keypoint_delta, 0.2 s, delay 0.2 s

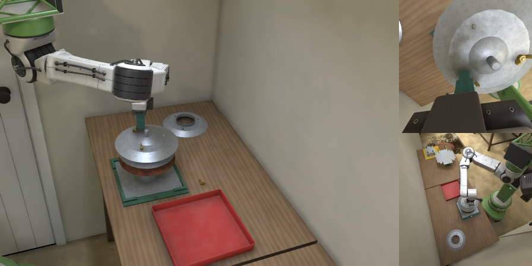R -167 844 1213, -1 100 0, 2 0 -100, 0. Base. Camera 1044, 4 58 81, 100 -6 0

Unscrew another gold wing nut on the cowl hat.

R464499505500500505500500496 B500500500
